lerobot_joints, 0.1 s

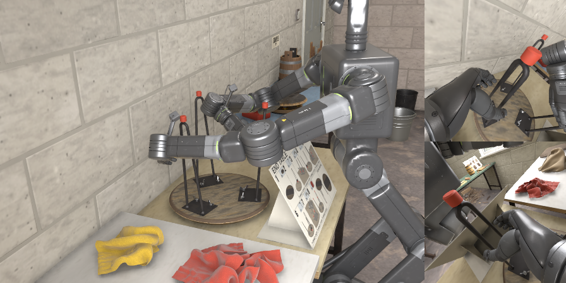R joints 50 29 -53 92 115 -99 -9, 288 -70 252, -82 -7 -56, -2 100 -9, 70, tips 15 4 124, 21 89 126, 4 90 125, -13 90 122, -27 88 109. L joints 74 25 -81 50 138 -66 -14, 546 46 251, -59 -58 -56, -73 67 9, 70, tips 15 -4 124, 21 -89 125, 4 -90 125, -12 -90 121, -28 -92 108. Torso joints 332. Base. Camera 381 1360 818, 5 -93 -37, -100 -4 -4
{"right_j1.pos": 49.7, "right_j2.pos": 29.3, "right_j3.pos": -53.4, "right_j4.pos": 92.2, "right_j5.pos": 115.4, "right_j6.pos": -99.2, "right_j7.pos": -9.2, "right_grip.pos": 73, "right_thumb_x.pos": 15.3, "right_thumb_y.pos": 4.4, "right_thumb_z.pos": 124.0, "right_index_x.pos": 20.7, "right_index_y.pos": 89.3, "right_index_z.pos": 125.6, "right_middle_x.pos": 3.7, "right_middle_y.pos": 89.7, "right_middle_z.pos": 125.2, "right_ring_x.pos": -12.7, "right_ring_y.pos": 90.3, "right_ring_z.pos": 121.7, "right_little_x.pos": -26.7, "right_little_y.pos": 88.1, "right_little_z.pos": 109.4, "left_j1.pos": 74.0, "left_j2.pos": 24.8, "left_j3.pos": -80.8, "left_j4.pos": 49.9, "left_j5.pos": 137.8, "left_j6.pos": -66.2, "left_j7.pos": -14.1, "left_grip.pos": 73, "left_thumb_x.pos": 15.3, "left_thumb_y.pos": -4.3, "left_thumb_z.pos": 124.3, "left_index_x.pos": 20.8, "left_index_y.pos": -89.4, "left_index_z.pos": 125.1, "left_middle_x.pos": 3.8, "left_middle_y.pos": -89.9, "left_middle_z.pos": 125.3, "left_ring_x.pos": -12.1, "left_ring_y.pos": -90.2, "left_ring_z.pos": 121.3, "left_little_x.pos": -28.0, "left_little_y.pos": -91.8, "left_little_z.pos": 108.1, "t1.pos": 331.6, "forward.pos": 0.0, "left.pos": 0.0, "turn_left.pos": 0.0}

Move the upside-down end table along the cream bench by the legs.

{"right_j1.pos": 47.3, "right_j2.pos": 30.8, "right_j3.pos": -53.6, "right_j4.pos": 95.2, "right_j5.pos": 114.5, "right_j6.pos": -97.7, "right_j7.pos": -9.2, "right_grip.pos": 63, "right_thumb_x.pos": 15.3, "right_thumb_y.pos": 12.4, "right_thumb_z.pos": 124.0, "right_index_x.pos": 20.7, "right_index_y.pos": 84.3, "right_index_z.pos": 125.6, "right_middle_x.pos": 3.7, "right_middle_y.pos": 84.2, "right_middle_z.pos": 125.2, "right_ring_x.pos": -12.7, "right_ring_y.pos": 84.8, "right_ring_z.pos": 121.7, "right_little_x.pos": -27.7, "right_little_y.pos": 85.2, "right_little_z.pos": 109.4, "left_j1.pos": 72.6, "left_j2.pos": 25.5, "left_j3.pos": -80.9, "left_j4.pos": 53.5, "left_j5.pos": 137.0, "left_j6.pos": -63.3, "left_j7.pos": -13.1, "left_grip.pos": 64, "left_thumb_x.pos": 15.3, "left_thumb_y.pos": -10.3, "left_thumb_z.pos": 124.3, "left_index_x.pos": 20.8, "left_index_y.pos": -82.9, "left_index_z.pos": 125.1, "left_middle_x.pos": 3.8, "left_middle_y.pos": -84.4, "left_middle_z.pos": 125.2, "left_ring_x.pos": -12.1, "left_ring_y.pos": -84.2, "left_ring_z.pos": 121.3, "left_little_x.pos": -28.0, "left_little_y.pos": -82.8, "left_little_z.pos": 109.1, "t1.pos": 331.6, "forward.pos": 0.0, "left.pos": -0.1, "turn_left.pos": 0.0}
